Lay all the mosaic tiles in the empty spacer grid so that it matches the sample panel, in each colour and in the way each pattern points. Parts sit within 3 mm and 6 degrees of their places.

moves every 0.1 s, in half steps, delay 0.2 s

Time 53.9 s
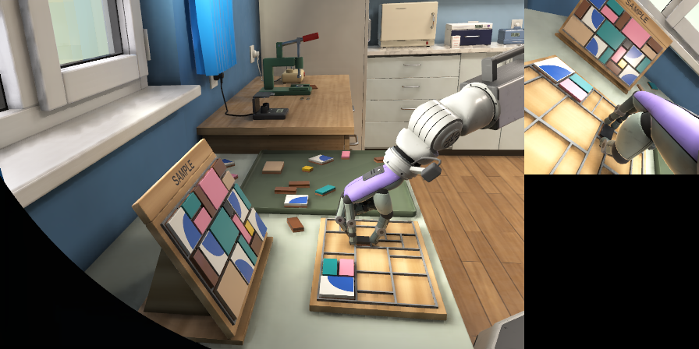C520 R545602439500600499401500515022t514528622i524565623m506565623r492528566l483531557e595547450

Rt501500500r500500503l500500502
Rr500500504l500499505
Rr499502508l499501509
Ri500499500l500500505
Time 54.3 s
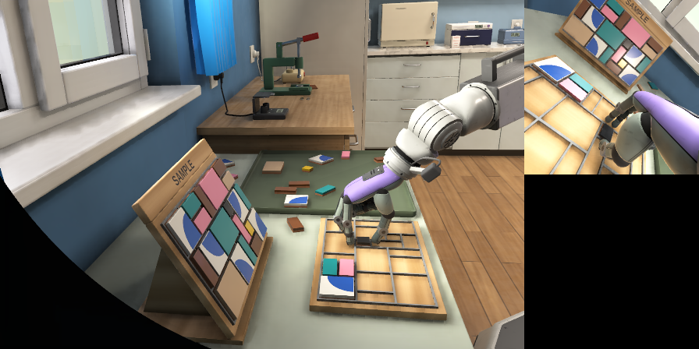C520 R545603439500600499401500515030t514525622i524570623m506569623r492528567l483531558e595547450

Rl500500503
Rr500501503l500501502
R502496501r500501503l500501503
R502484501
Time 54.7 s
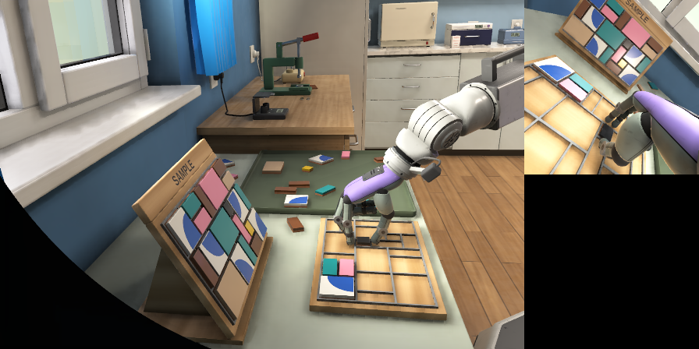C520 R545602439500600499401500515028t515526622i524569623m506569623r491530575l483531565e595547450

R501470506l500501504
R504464529l500501504
R508464562t500498500i500502500m500502500r500500501l500501502
R511470596i500503500l500500502
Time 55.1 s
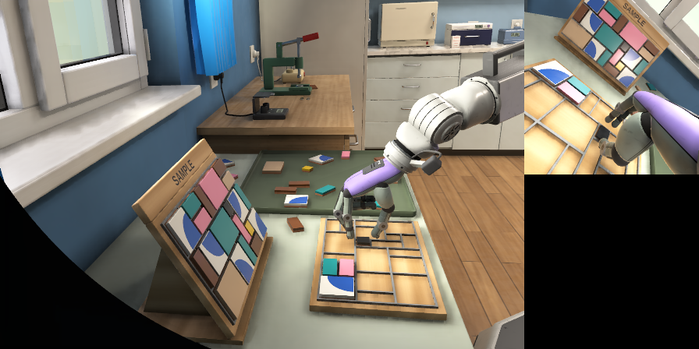C520 R545599439500600500401500515028t515526622i524569623m506569623r491531578l482532569e596545451

R514480617500502500500l500500501
R514486630
R516488638500502500500r500500499
R516492641
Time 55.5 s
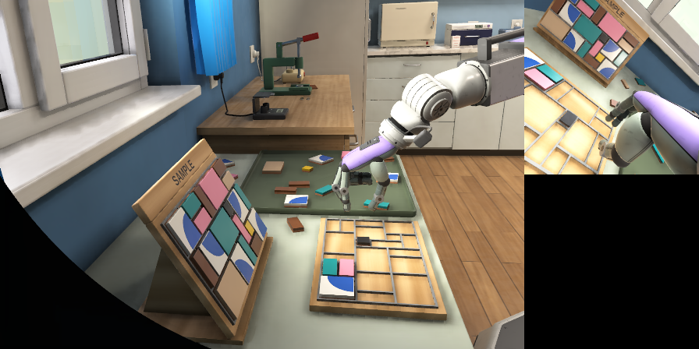C520 R547594459500600499401500516032t515524622i524572623m506571623r491531579l482532570e598540466

R516494641
R518496639
R515498635502502501500
R517500634503504500500
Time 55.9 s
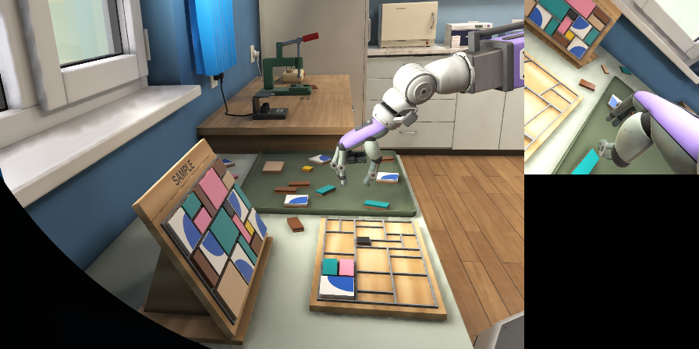C520 R550592488500600499401500516033t515524622i524572623m506571623r491531579l482532570e602538490

R514500630
R514502630
R514504630
R514504630
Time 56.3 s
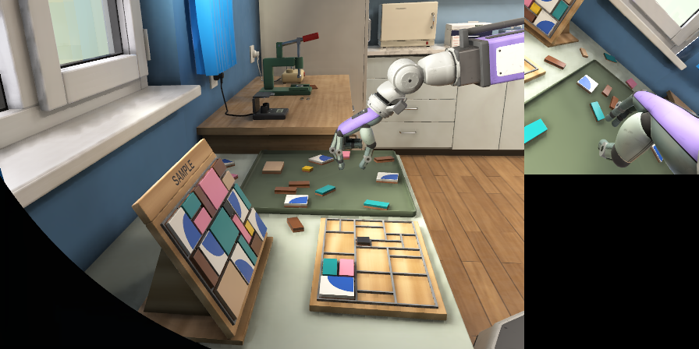C520 R552592513500600499402500518033t515524622i524572623m506571623r491531579l482532570e605538511

R516504628502502501500
R517506634502504501500
R515508632
R513512624501502498500
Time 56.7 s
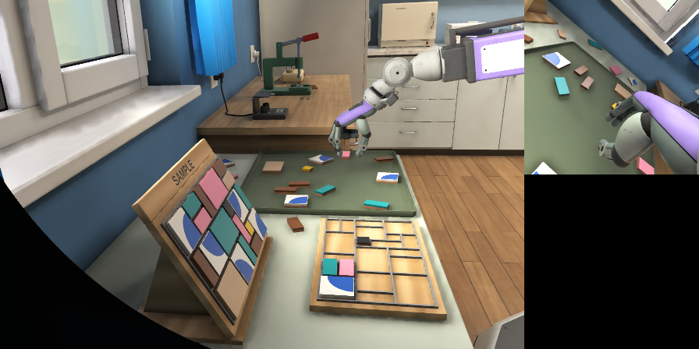C520 R555594543499600499402499518033t515524622i524572623m506571623r491531579l482532570e607539533

R513514614
R511514588
R509514567503502500500
R505512542
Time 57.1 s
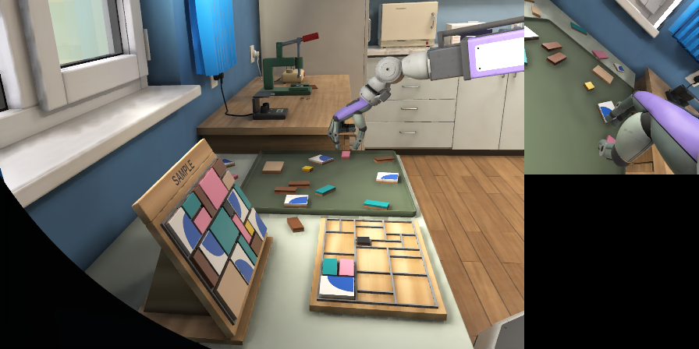C520 R557596566500600499402500519033t515524622i524572623m506571623r491531579l482532570e608542554

R502510521
hold
R502502501
hold
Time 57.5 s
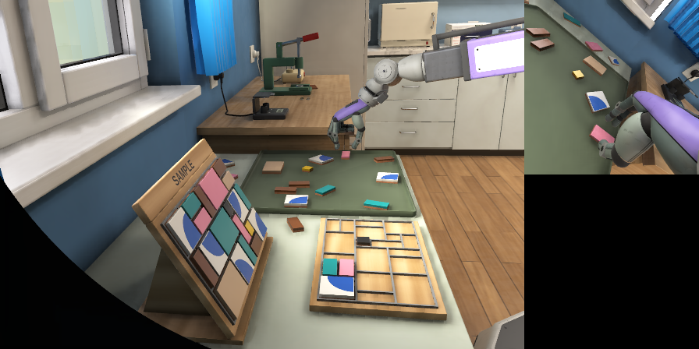C520 R558599576500600500402500520033t515524622i524572623m506571623r491531579l482532570e608544562

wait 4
R501498498
hold
hold
hold
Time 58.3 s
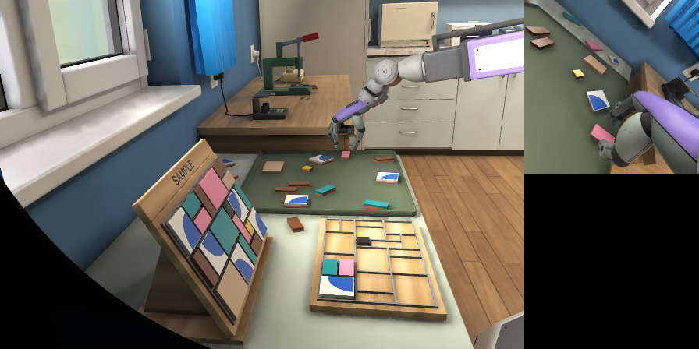C520 R558599576500600500402500520033t515524622i524572623m506571623r491531579l482532570e608544562

R501516498
R501530498
R501530498
R501520498
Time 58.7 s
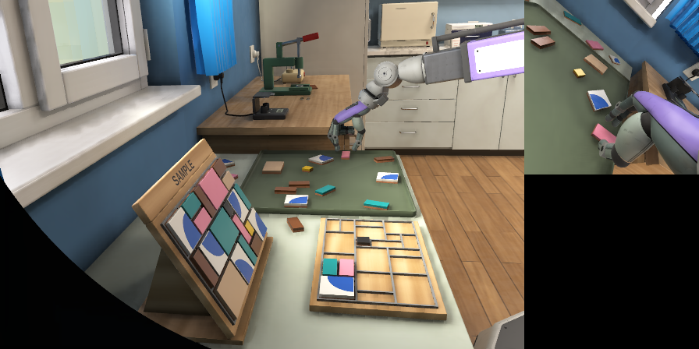C520 R559602575500600500402500520033t515524622i524572623m506571623r491531579l482532570e608545562

hold
hold
Rt500501500i500496500m500499500
Rt500504500i500493500m500495500
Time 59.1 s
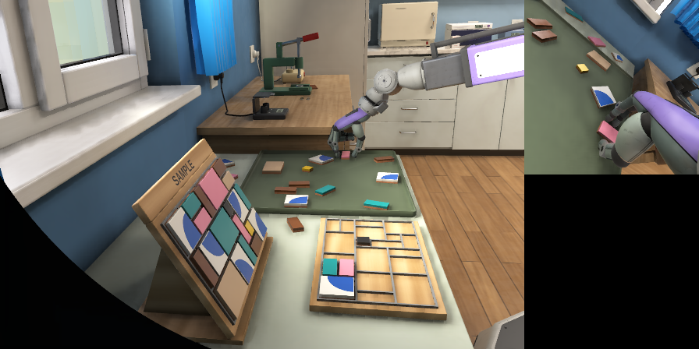C520 R558605575500600500402500520033t515524622i524572623m506571623r491531579l482532570e608549562

Rt500508500i500493500m500492500
Rt500510500i500492499m500495500
Rt500503500m500495500
R502496501t500500499i500497499m500499499
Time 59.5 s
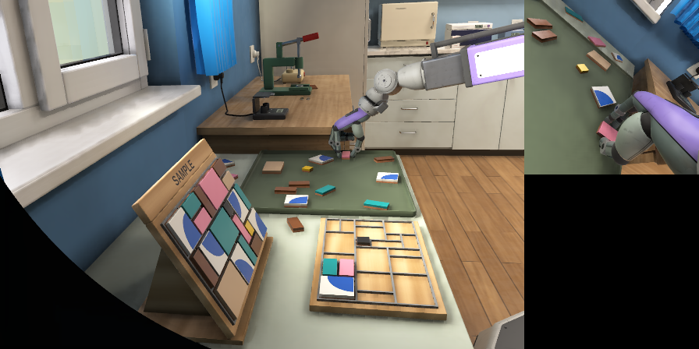C520 R558605575500600500402500520021t515529622i524565623m506565623r491531579l482532570e608549562

Rt501505498i499496500m500496499r500500497l501500499
R500494500t501512496i499495499m500496498r500499496l501499496
R500490500t502513496m500495498r500499496l502499496
R500482500i499493499r500499496l502499496
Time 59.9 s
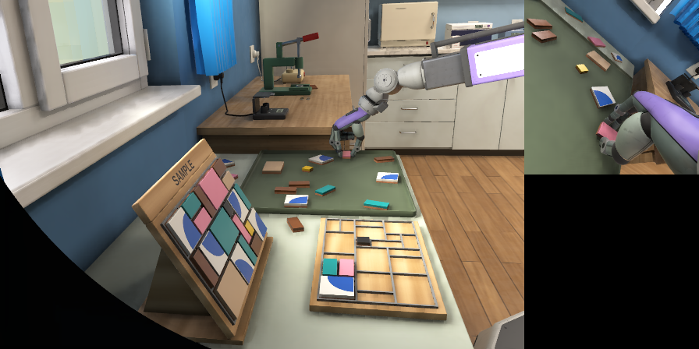C520 R559605575500600500402500520020t515529622i524563623m507564623r491531578l482532569e608549562

R502476501t501511497m499494498r500499496l502500496
R503470500r500499496l501499496
R502470501r500499496l501499496
R500480500r500499496l500499497
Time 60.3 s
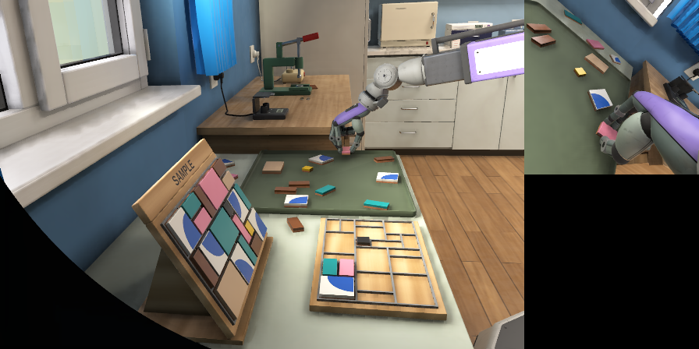C520 R558601575500600500402500520018t515529621i524563623m506564622r492530573l484531564e608546562

Rt502512496i499495499m500496498r500499496l500500498
Rr500499496l500501498
Rr500499496
R501498498500498500500
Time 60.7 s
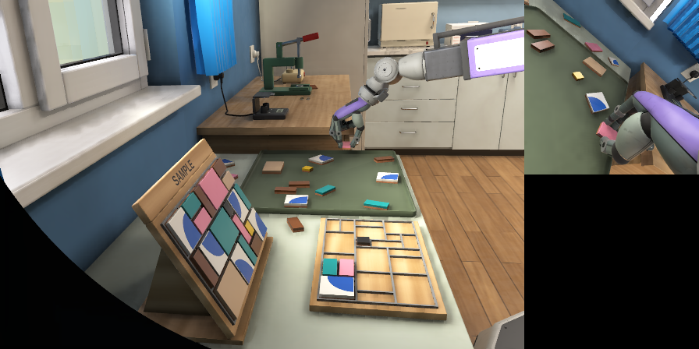C520 R558598575500600500402500520018t515529622i524562623m506563622r492529569l484530559e608543562

R501492488500496500500r500500497l500501499
R500486476499492502500
R500482454499484502500
R500482430500476500500r500501497
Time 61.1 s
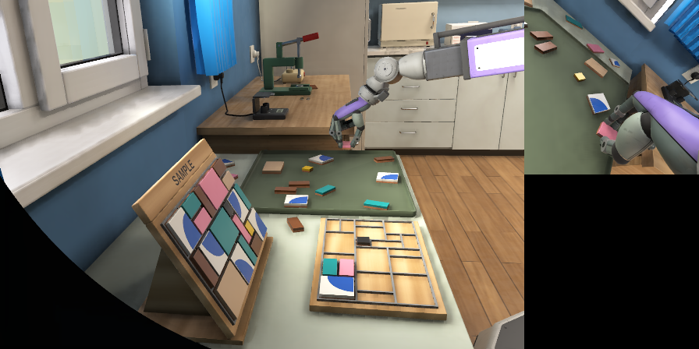C520 R558597574500600500402500518018t515529621i523563623m506564622r492528566l483531557e608543561

R500486405500470500500
R500488388500464500500
R498490377498460499500
R498492370498456499500
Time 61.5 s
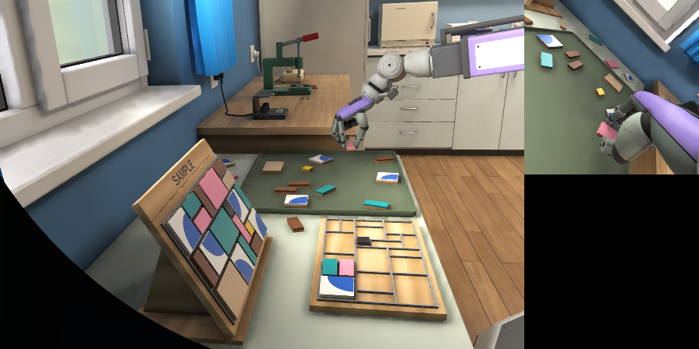C520 R558594558500600500400500500018t515529621i523563623m506564622r492529564l483531557e609540553

R499494365498456499500
R499496365498456499500
R499498365497454500500
R498498367497454500500
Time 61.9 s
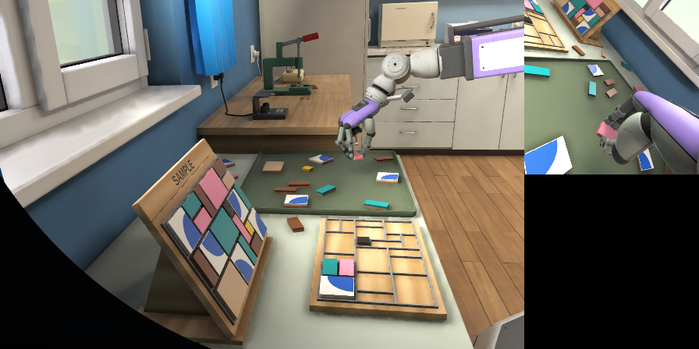C520 R558593534500600501403501474018t515529621i523563623m506564622r492529564l483531556e608538538

R499498365497456500500
R499500365498456499500
R499502365498456499500
R498502367498456499500
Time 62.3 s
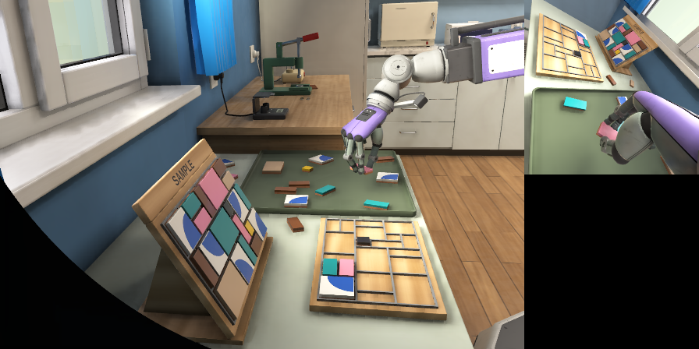C520 R558592503500600501419501442018t515529621i523563623m506564622r492529564l483531556e604538521

R498504367497456500500
R498504367497456500500
R499506365497456500500
R499508368498456499500
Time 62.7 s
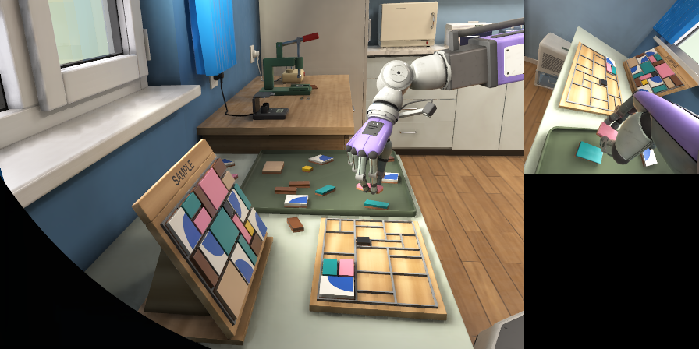C520 R558593475500600502441502419018t515529621i523563623m506564622r492529564l483531556e597539503

R500512378498460499500
R499512392497464500500
R499514414497470500500
R499516436497478500500
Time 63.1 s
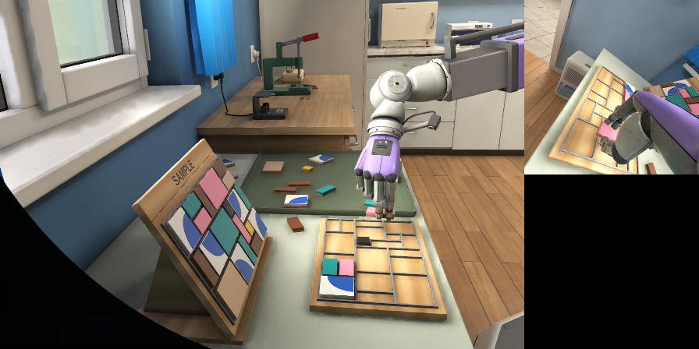C520 R558596448500600502467502406018t515529621i523563623m506564622r492529564l483531556e589541483

R499514463498488499500
R501510481500494500500
hold
R502500501
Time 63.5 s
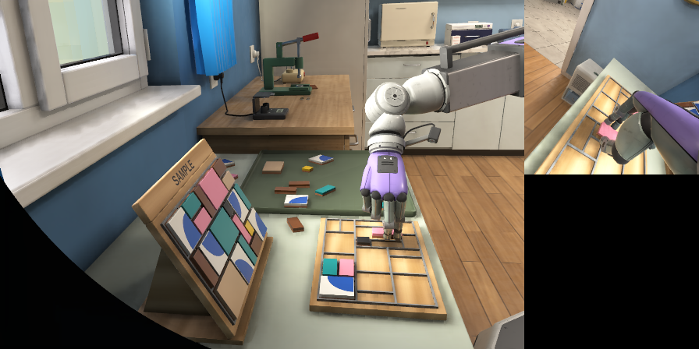C520 R558599436500600502481502402018t515529621i523563623m506564622r492529564l483531556e584544472

hold
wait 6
R502496504
hold
hold
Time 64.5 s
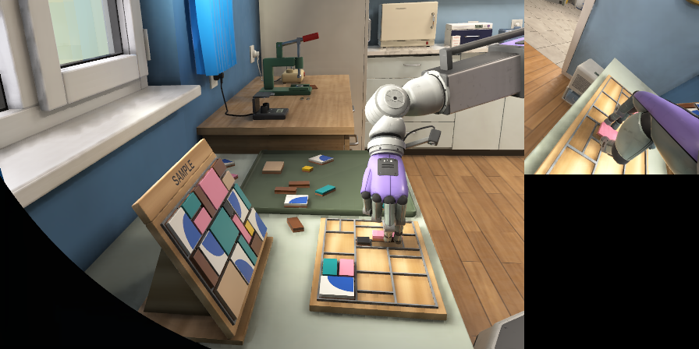C520 R558599436500600502481502402018t515529621i523563623m506564622r492529564l483531556e583544471

hold
R500504503491500506500
R500510503483502510500
R502510504487502508500
R503508502495500504500
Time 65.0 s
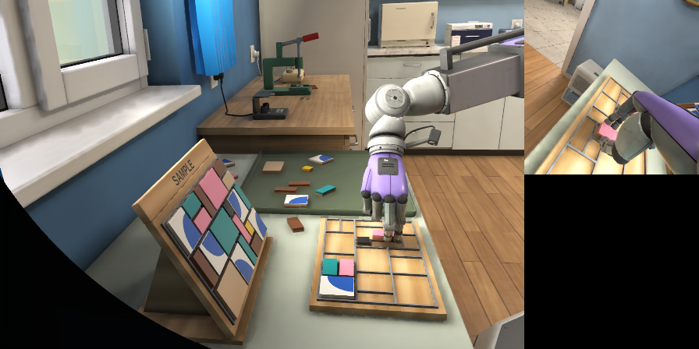C520 R558599436499600501481501402018t515529621i523563623m506564622r492529564l483531556e584545472

R503504502
R505500503501500498500
R502498501509500494500
R498498499517500490500
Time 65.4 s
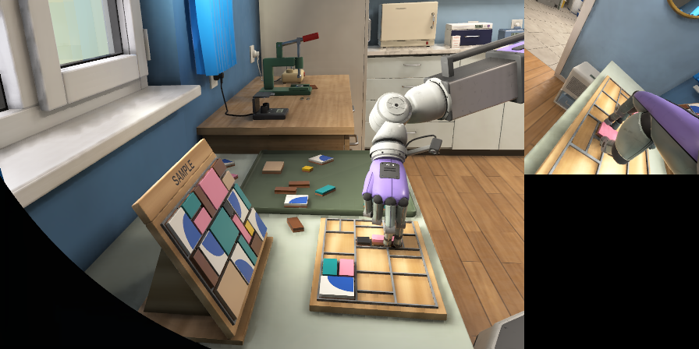C520 R558602436495600494481493402018t515529621i523563623m506564622r492529564l483531556e586548474

R498498499514500490500
R500498500t501509497i500495499m500497499
Rt500503499i500498500m500499500r500500499
Rt500499500i500501500m500501500r500499500l501500500
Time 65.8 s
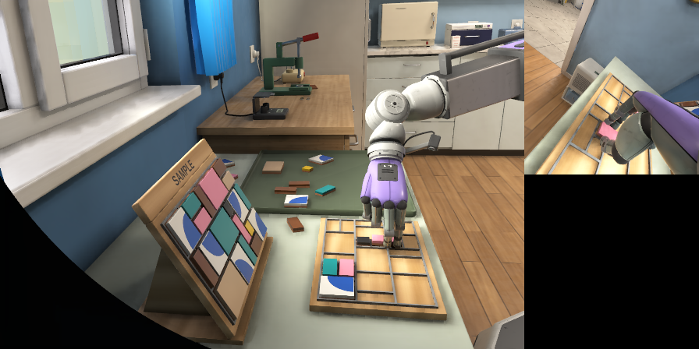C520 R558602436500600502480502402018t515530621i523563623m506564622r492529564l483531556e583546471

Rr499500500l499500500
Ri500501500m500501500r500500499l499500500
Rt500499500i500501500m500502500r500501500l500500501
Rt500498500i500503500m500503500l501500500
